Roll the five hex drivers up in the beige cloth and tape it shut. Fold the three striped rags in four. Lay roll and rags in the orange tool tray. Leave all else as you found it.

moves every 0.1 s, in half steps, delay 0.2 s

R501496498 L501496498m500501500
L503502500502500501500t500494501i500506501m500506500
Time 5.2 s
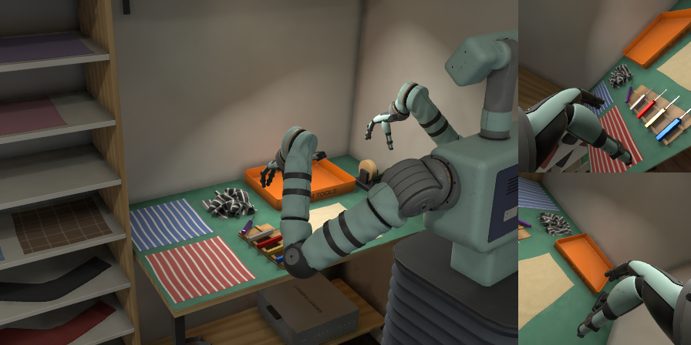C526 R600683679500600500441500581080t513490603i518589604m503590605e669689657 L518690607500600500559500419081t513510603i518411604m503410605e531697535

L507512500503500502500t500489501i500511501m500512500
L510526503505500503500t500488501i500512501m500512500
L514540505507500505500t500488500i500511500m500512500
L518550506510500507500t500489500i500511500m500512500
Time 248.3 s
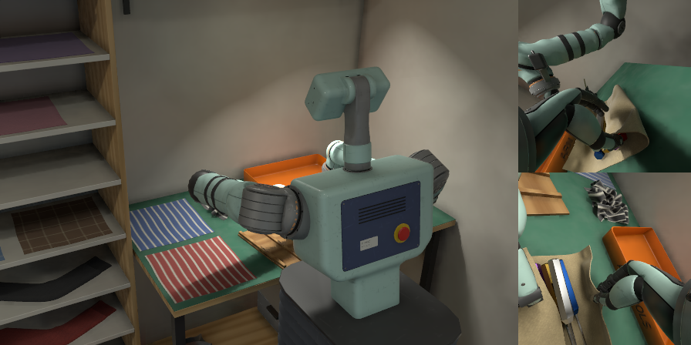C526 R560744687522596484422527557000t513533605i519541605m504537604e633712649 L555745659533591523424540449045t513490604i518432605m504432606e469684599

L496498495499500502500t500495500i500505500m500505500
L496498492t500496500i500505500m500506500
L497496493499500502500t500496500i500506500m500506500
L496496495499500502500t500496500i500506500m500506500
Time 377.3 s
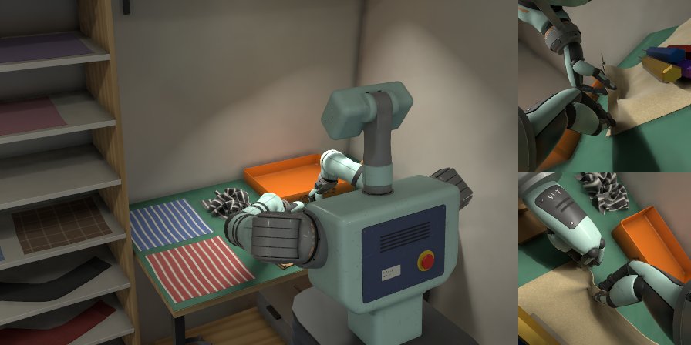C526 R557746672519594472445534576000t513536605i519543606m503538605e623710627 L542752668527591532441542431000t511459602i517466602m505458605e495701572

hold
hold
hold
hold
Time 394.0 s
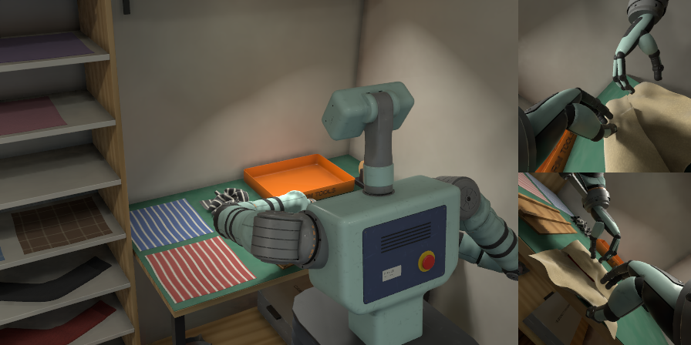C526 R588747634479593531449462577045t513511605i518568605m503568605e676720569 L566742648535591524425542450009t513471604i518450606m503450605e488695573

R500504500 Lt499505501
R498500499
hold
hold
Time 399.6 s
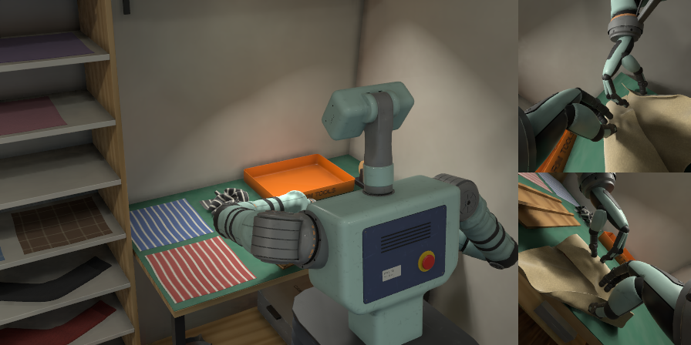C526 R584748642487597519446477581029t513518605i518560605m503560605e670721584 L566742648535591524425542450008t513471604i518450606m503450605e488695573

R501496496492500494500t500501500i500499500m501500500
Rt500506498i500496499m500497499
Rt499495501i500503501m500500501
hold
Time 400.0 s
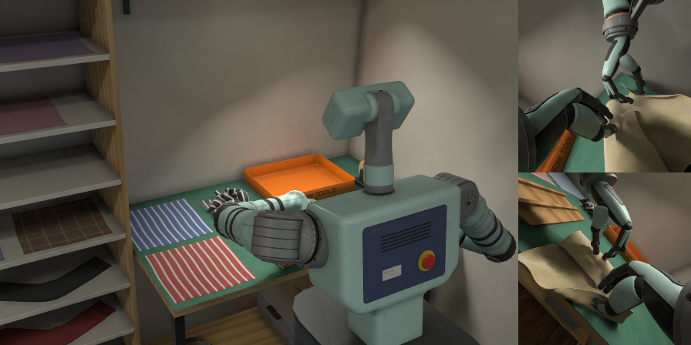C526 R585748641492599511445486582018t513525604i518555605m504557605e670719589 L566742648535591524425542450008t513471604i518450606m503450605e488695573

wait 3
Rt500499500
Lt500505502
hold
hold
Lt500505501
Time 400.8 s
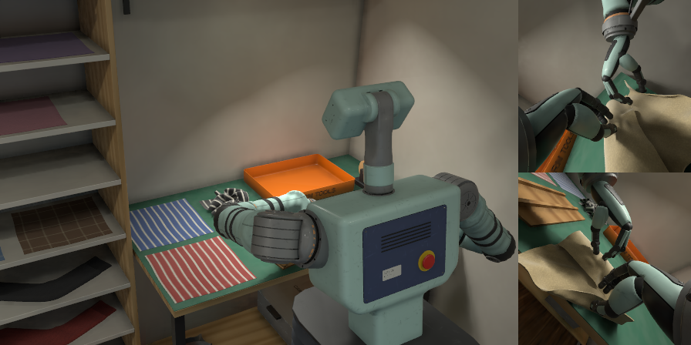C526 R585748641492599512445486582023t512521604i517557605m503557606e670719589 L566742648535591524425542450008t513471605i518450606m503450605e488695573

hold
hold
hold
Lt500506501
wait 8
Lt499506501
hold
hold
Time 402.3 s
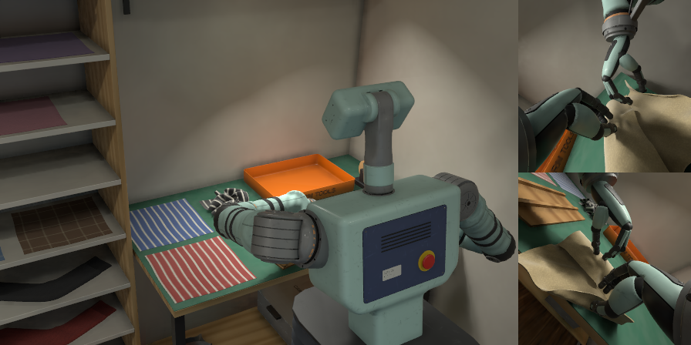C526 R585748641492599512445486582023t512521604i517557605m503557606e670719589 L566742648535591524425542450008t513471605i518450606m503450605e488695573

hold
Lt500506501
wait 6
Ri500499500m500499500
R502498497498500499500t500505500i500495500m500494500
Lt500505501
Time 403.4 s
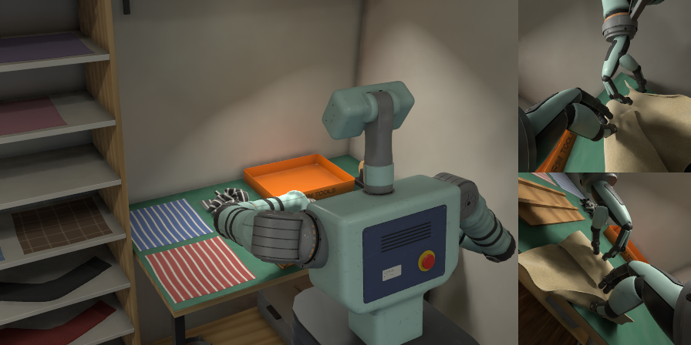C526 R585748641492599512445486582023t512521604i517557605m503557606e670719589 L566742648535591524425542450008t512471604i518450606m503450605e488695573

R501498496497500498500i500495500m500494500
R502498494495500497500t500504500i500495500m500494499
R502498494t500504500i500495500m500494499 Lt501505501
R501498496497498498500t500504500i500494500m500494500
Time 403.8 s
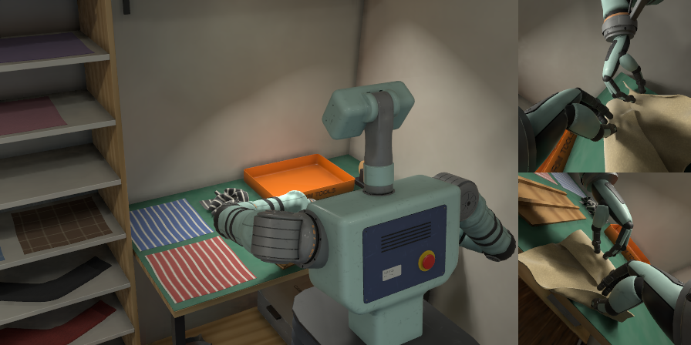C526 R586749640494599509445489583011t512526604i517551605m503550606e670719590 L566742648535591524425542450008t512471604i518450606m503450605e488695573

R502498494495498497500t500504500i500494500m500495500
R502498494t500504500i500494500m500495500
R501498496497500498500t500504500i500494499m500495500
R501498496497500498500t500505500i500494498m500495500
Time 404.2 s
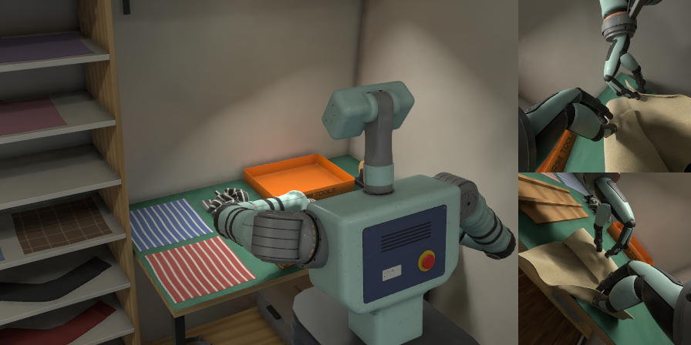C526 R586749639495600506444492583000t513531604i517545606m503543605e670718591 L566742648535591524425542450008t513471604i518450606m503450605e488695573

Rt500505500i500495498
Rt500506500 Lt500504501
Rt501513495i499492497m501495497
Rt503523490i498486494m501491495 Lt499504501
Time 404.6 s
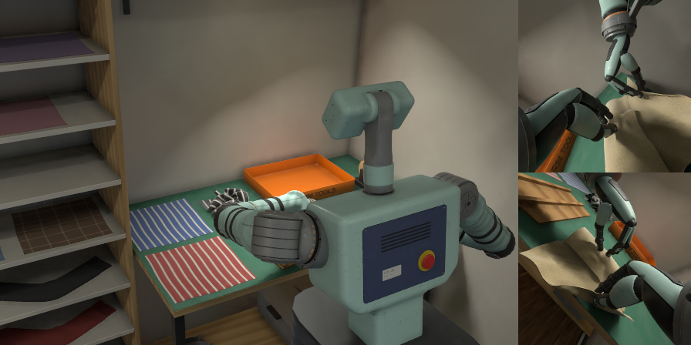C526 R586749639496600505444494583000t512531606i518542605m503540606e670718591 L566742648535591524425542450008t513471604i518450606m503450605e488695573

Rt504530484i497480490m501488493
Rt504530485
hold
hold
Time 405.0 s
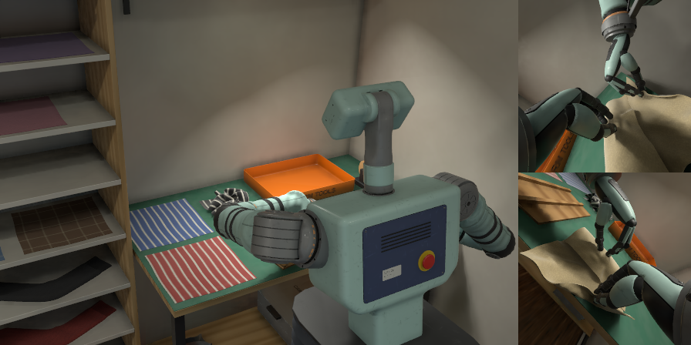C526 R586749639496600505444494583000t512532605i518540605m504540606e670718591 L566743648535591524425542450008t513471604i518450606m503450605e488695573

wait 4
Lt500504502
hold
hold
R501498498 Lt500505501
hold
Lt500506501
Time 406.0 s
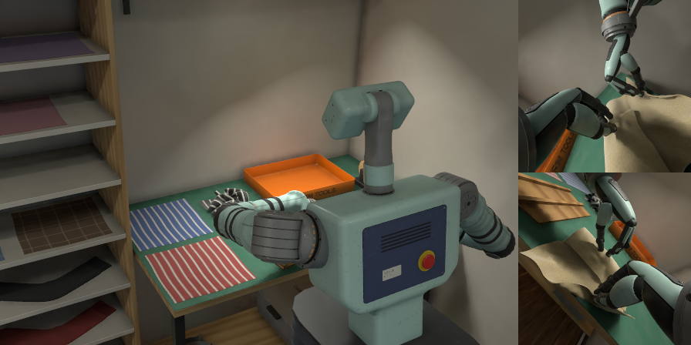C526 R586749639496600505444494583000t512532605i518540605m504539606e670718591 L566742648535591524425542450007t513470605i518450606m503450605e488695573

hold
Lt500506501
hold
hold
Lt500506501
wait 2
Lt500506501
hold
Lt500506501
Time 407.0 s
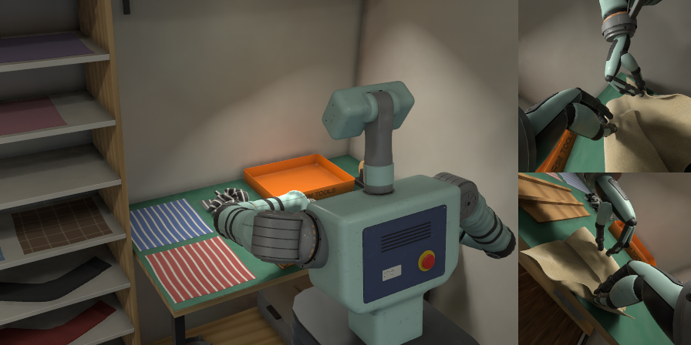C526 R587749639496600505444494583000t512532605i518540605m504539606e670718591 L566742648535591524425542450008t513471604i518450606m503450605e488695573

hold
Lt500506501
hold
Lt500506501
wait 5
R500494497 Lt500505501
R498490499503500502500
R498484499508500503500
R500478497511500505500
R498476499511502508500 Lt501504501
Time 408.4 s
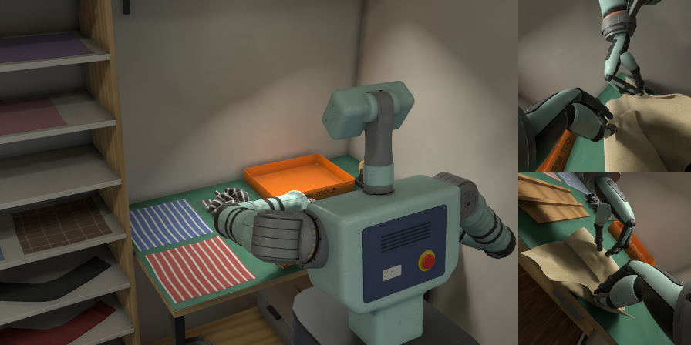C526 R587748639495600506444492583000t512532605i518540605m504539606e670718590 L566742648535591524425542450008t513471604i518450606m503450605e488695573

R498476499511502508500
R497478500510500507500
R497480505509500504500
R494480508509500504500
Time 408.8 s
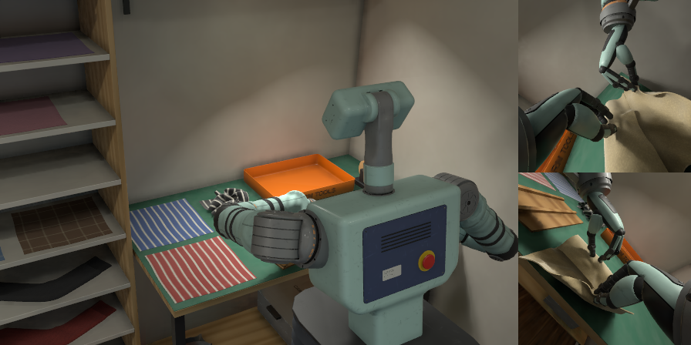C526 R586743639490598515445482582000t512532605i518540605m504539606e672718588 L566742648535591524425542450008t513471604i518450606m503450605e488695573

R493482510508500506500
R492484511507500505500 Lt500504502
R492484511505500503500
R491486513503500502500
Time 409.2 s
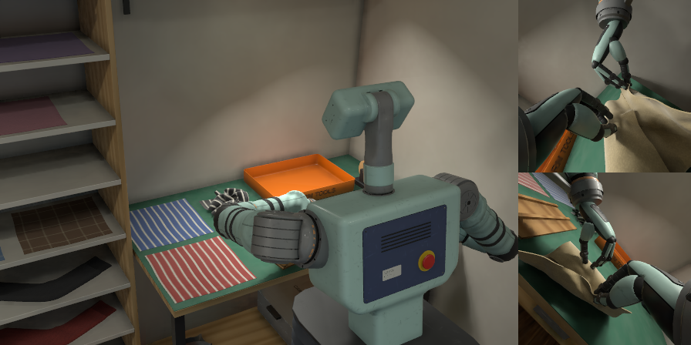C526 R585740642487597521446475581000t512532605i518540605m504539606e671718588 L566742648535591524425542450008t513471604i518450606m503450605e488695573

R490490515 Lt499505501
R488492516
R490492515
R493492510
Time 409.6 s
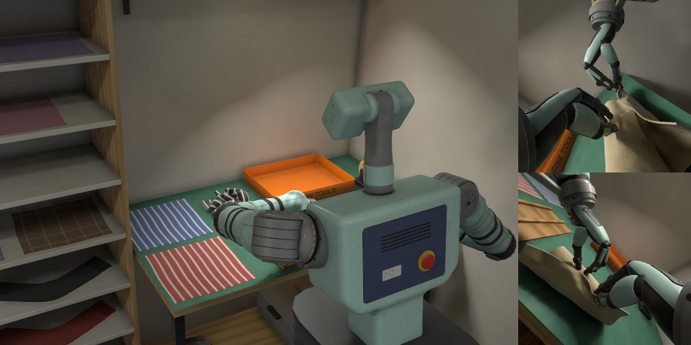C526 R583738645485596522446473580000t512532605i518540605m504539606e669719591 L566742648535591524425542450007t513470605i518450606m503450605e488695573

R495494507
hold
hold
hold
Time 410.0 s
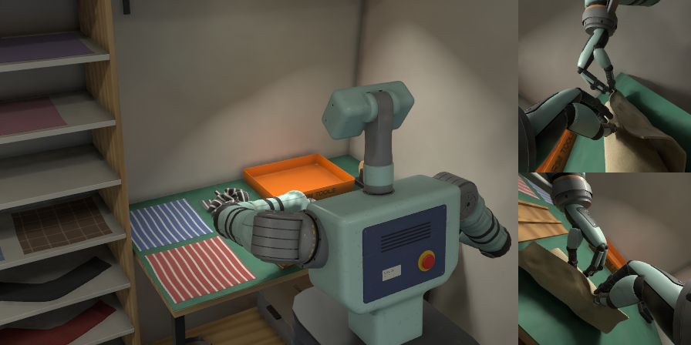C526 R581737648485596522446473580000t512533605i518540605m504539606e668719593 L566742648535591524425542450008t513470605i518450606m503450605e488694573

Lt499506501
hold
L500500497t500501500i500501500
R497496500 L498496496t501494498i500505498m500502499
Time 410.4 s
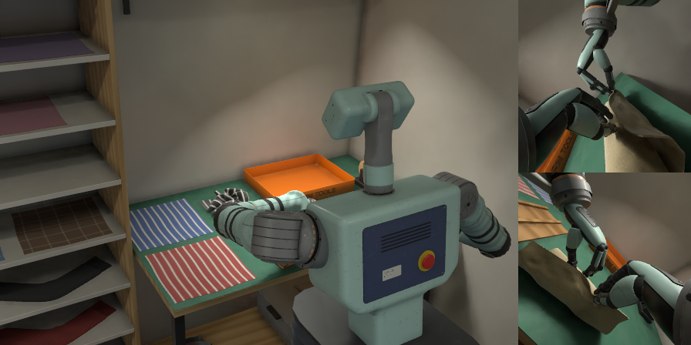C526 R581737648485596522446473580000t512533605i518540605m504539606e668719593 L566742648535591524425542450008t513470605i518450606m503450605e488695573

R496496502498500499500 L496492495t500499500i500502500m500502500
R496496502497500498500 L495484497501500498500t501496499i500503499m500501500
R496496502495500497500 L493480495502500497500t501489496i499507498m500503499e488492499
R495496504493500495500 L493478493502500497500t500501500i500500501m500501500
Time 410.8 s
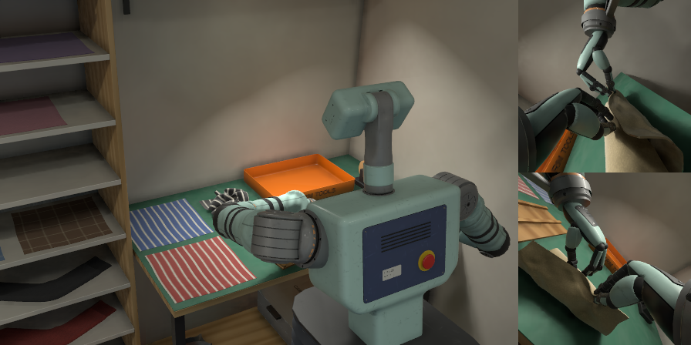C526 R581737649486597521446474580000t512533605i518540605m504539606e667718595 L566742648535591524425542450003t513468604i518453605m503451605e486694573

R495496507492500494500 L493478493502500497500t500499500i500501500m500501500
R494498508489500492500 L495478494503500495500t501492497i499506497m500503499
R490500510485500490500 L496480492t500502501i500500499m500499500
R489500512482500487500 L496482492501500496500t500502500i500501500m500499500
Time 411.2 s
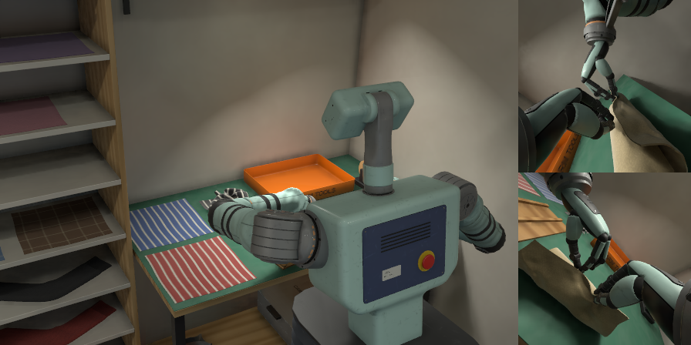C526 R580737650489598517446480581000t512533605i518540605m504539606e665718598 L565738647537589525426545450000t513466603i518455605m503453605e484692572

R490500515479500485500 L496482492503500495500i500501500m500499500
R490500515477500484500 L497484490503500495500t501496499i500503499m500502500
R488500514479500485500 L497486490503500495500t501491497i500506498m500503499
R489504512478500487500 L499488492t502489496i500507497m500504499
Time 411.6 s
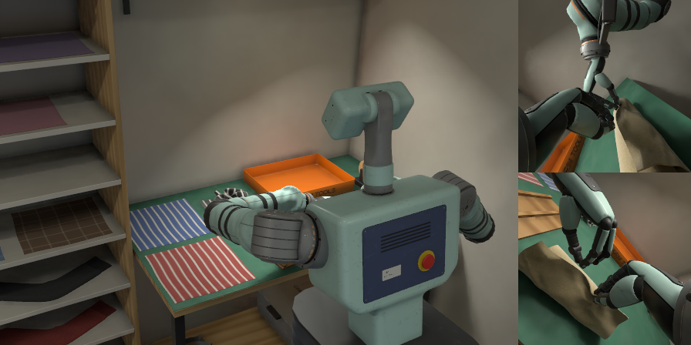C526 R579738653498600503445496583000t512533605i518540605m504539606e660715608 L564734646540588527427548451000t513466603i517456605m503453604e481691571

R490504510478500487500 L501492491502500497500t501497499i500503499m500501500
R492504511479500485500 L501494491t500505502i500497501m500498501
R492504511479500485500 L501492491502500497500
R490504510480500486500 Lm500498501
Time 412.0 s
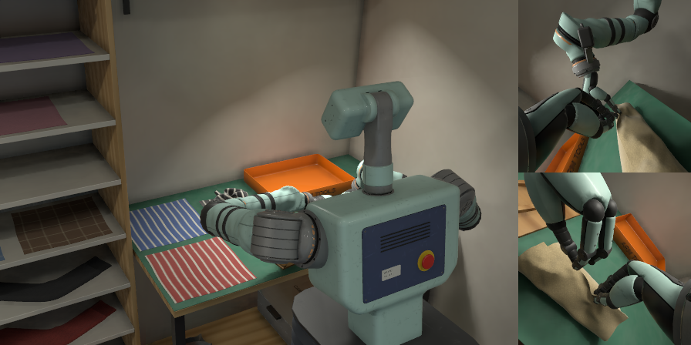C526 R577740655511598484445519582000t512533605i518540605m504539606e651710619 L564733645543586529429551452000t512463602i518456604m503456604e479692570

R491504509484500488500 L502496494
R494502505485500490500
R495502504487500491500
R496500502490500493500
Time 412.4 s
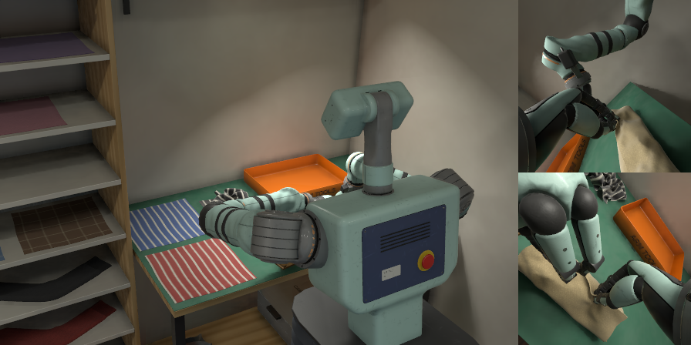C526 R575741658520593470448536577000t512533605i518539605m504539606e645706624 L564732644544585529429553452001t512467604i518454605m503453605e479692570

R497498500495500497500
hold
hold
hold
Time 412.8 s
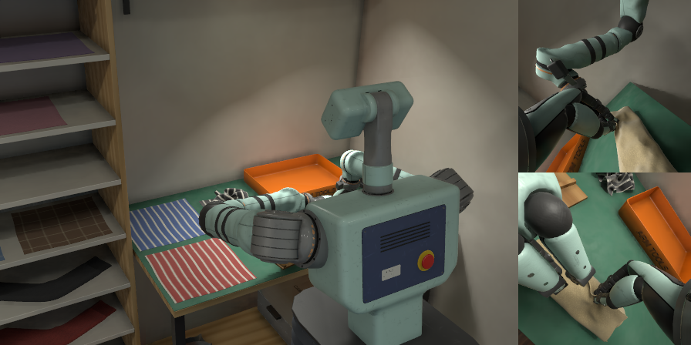C526 R575742658524590464450544575000t512533605i518539605m504539606e642705626 L564732644544585529429553452001t512468604i518454605m503453605e479692570

L501498498
L503502502
L508508506
L511514508501500498500
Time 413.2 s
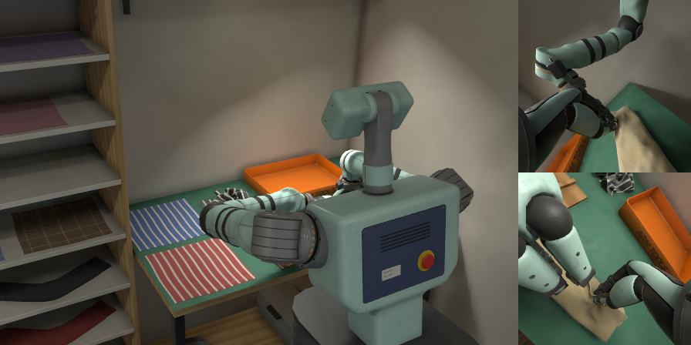C526 R575742658524590464450543575000t512533605i518539605m504539606e642705626 L564733645544585529429553452001t512468604i518454605m503453605e480693570

L511516513
L511516513
L511514508
L508514506
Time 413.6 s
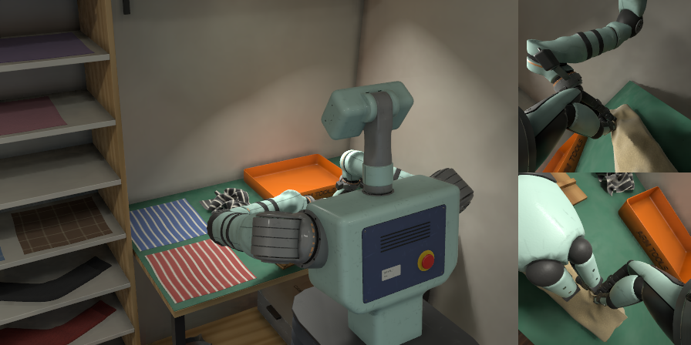C526 R575742658524590464450543575000t512533605i518539605m504539606e642705626 L567737648544585529430553453001t512468604i518454605m503453605e486699570

L503512502
L503508500
L500506500
L501506498
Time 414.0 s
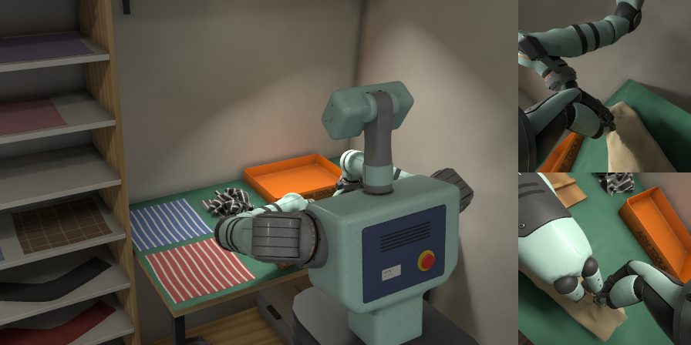C526 R575742658524590464450543575000t512533605i518539605m504539606e642705626 L568740649544585529430553453001t512468604i518454605m503453605e489703569

L501504498
L500500497
L498500496
hold
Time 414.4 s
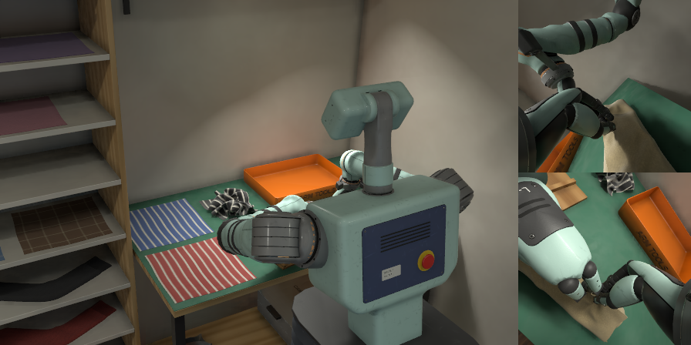C526 R575742658524590464450543575000t512533605i518539605m504539606e642705626 L568742650544585529430553453001t512468604i518454605m503453605e490704569

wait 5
L500498497
hold
L501498496
hold
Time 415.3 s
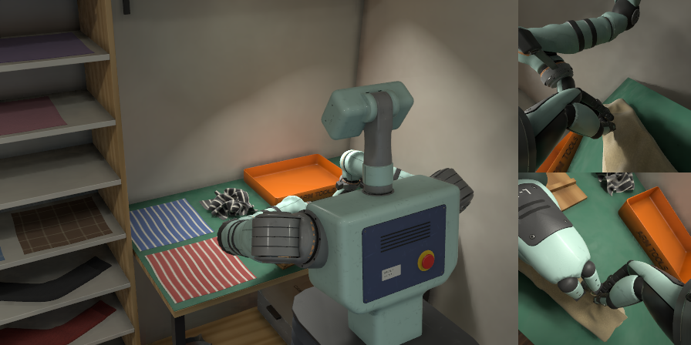C526 R575742658524590464450543575000t512533605i518539605m504539606e642705626 L568742650544585530430553453001t512467604i518454605m503453605e491704569

L500498497
Lt500502501
hold
hold
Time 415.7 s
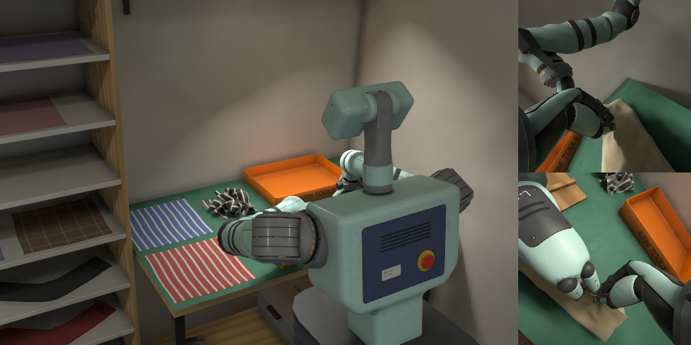C526 R575742658524590464450543575000t512533605i518539605m504539606e642705626 L568743650544585530430553453001t512467604i518454605m503453605e491705569

Rt504526488i498486493m501492495
Rt502511495i499500499m500504499 Lt501503501
Rt501492499i500514502m500516500
Rt501485500i500520501m500517501
Rt501482500i500519500m501516500
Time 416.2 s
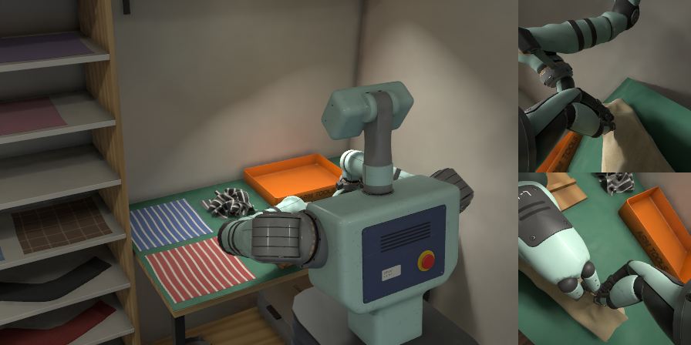C526 R575742658524590464450543575000t511533605i517542605m502542605e642705626 L568743650544585530430553453001t513467604i518454605m503453605e491705569

Rt500489500i500511499 Lt500504500
Rt500497500i500503499
Lt500504501
hold
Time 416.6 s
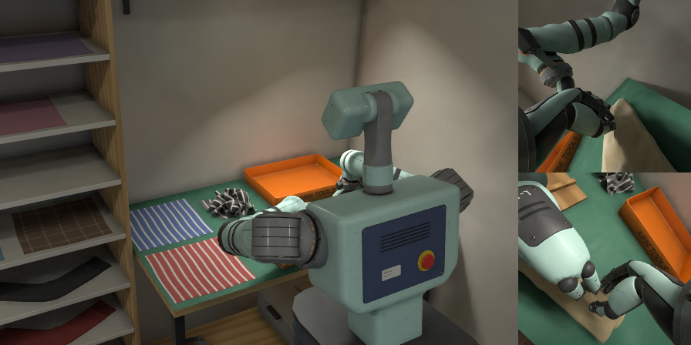C526 R575742658524590464450543575029t512518604i518561605m503559605e642705626 L568743650544585530430553453001t513467604i518454605m503453605e491705569

hold
Lt500504501
hold
R497496500
R496494502 Lt499505501
R498494503
R498494503498500499500
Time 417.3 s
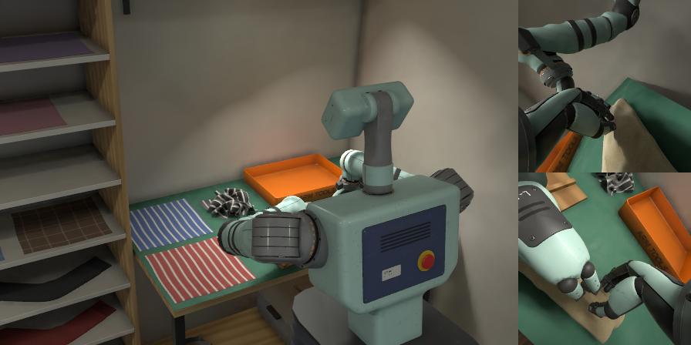C526 R574742659524590464450543575030t513518605i518561605m503561605e642705626 L568743650544585530430553453001t513467604i518454605m503453605e491705569

R495494504
R495492504502500501500
R497486508505500503500
R497482510507500505500
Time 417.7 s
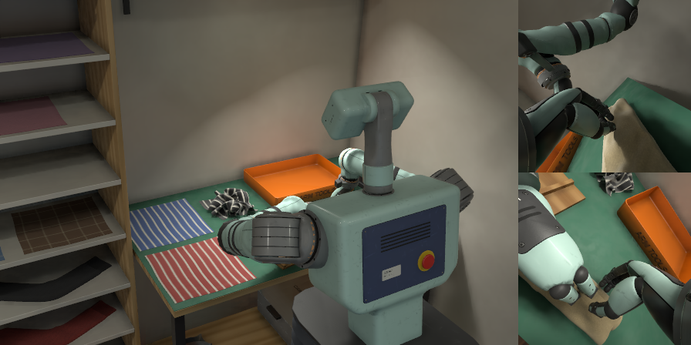C526 R574741660524590463450544575030t513518605i518561605m503561605e641704627 L568742650544585530430553453002t513468604i518454605m503453605e491705569

R499478512508500506500
R502474514511500508500
R505474513514498508500
R510476514517498510500
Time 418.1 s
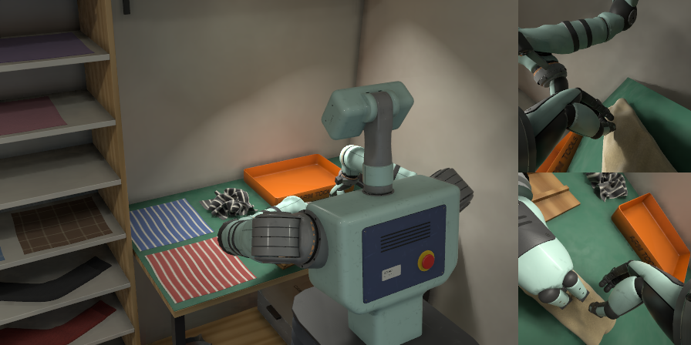C526 R573738663521593468448538577030t513518605i518561605m503561605e642704627 L568742650544585530430553453002t513468604i518454605m503453605e491705569

R514478515520498514500 Lt500505502
R518478516521498515500e527518475
R521478515523498516500
R520480514523498516500 Lt500505501
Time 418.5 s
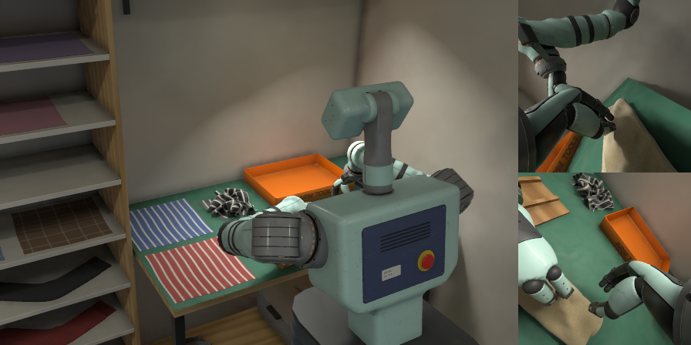C526 R575734667514597480445525580030t513518605i518561605m503561605e646704625 L568742650544585530430553453002t513468604i518454605m503453605e491705569

R520480514522498513500 L500500497
R520480514521498512500
R516484512518498513500
R511488508513500509500
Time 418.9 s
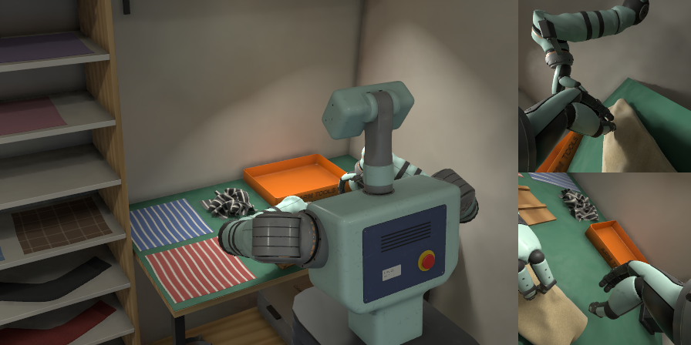C526 R580729672501600499442502581030t513518605i518561605m503561605e655708617 L568742650544585530430553453001t513468605i518454605m503453605e491705568

R505492503507500505500
Lt500506501
hold
hold
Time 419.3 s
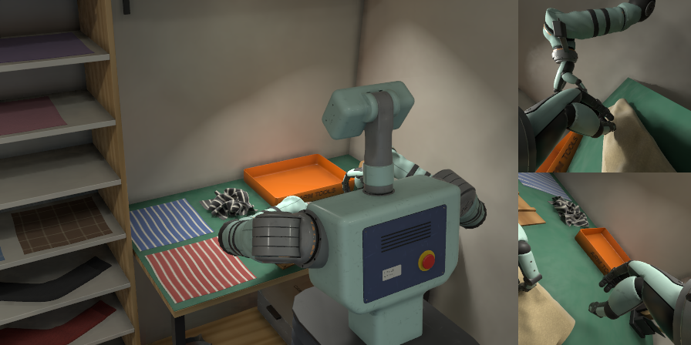C526 R582727674495600507441492581030t513518605i518561605m503561605e657709615 L568742650544585530430553453001t513468605i518454605m503453605e491705568

R508492503505500503500 L500498497501500498500
R517486510508502506500
R532480518513502509500 L499500494502500497500
R541476524518502513500 L498500496505500493500
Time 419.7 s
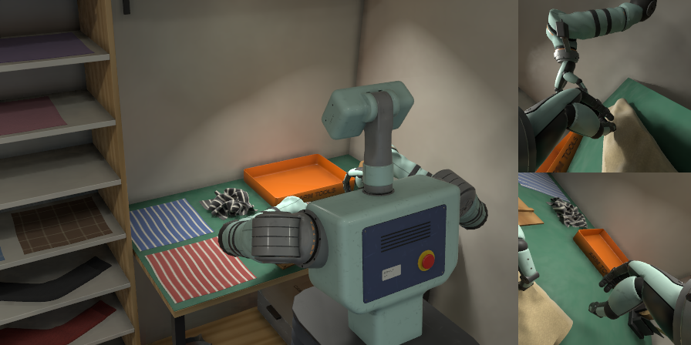C526 R584726675493599510442488581030t513518605i518561605m503561605e659709614 L568742650545584530430554453002t513468604i518454605m503453605e491705568

R547474531520502514500 L498500496505500493500
R548472532522502513500e519514469 L498500496505500493500
R550472533522504513500 L500500497505500493500t500505501
R550474533521504515500 L500498497505500493500
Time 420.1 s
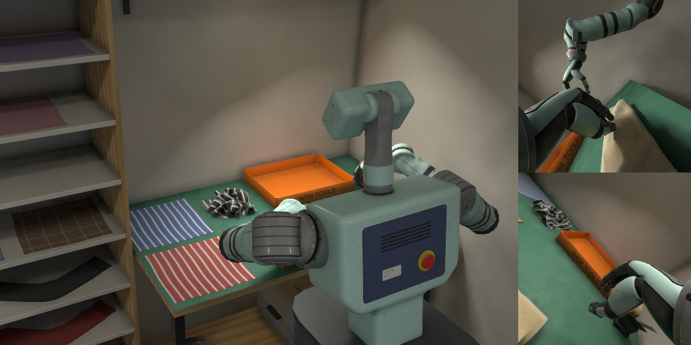C526 R593721683483596524445471578030t513518605i518561605m503561605e665711607 L568743650549581532433558455002t513468604i518454605m503453605e492709565

R550476533518504513500 L498498496505500493500
R550478533517504510500 L498500496505500493500
R547480534514504508500 L498500496506500492500
R547480534513504506500 L501498496506500492500
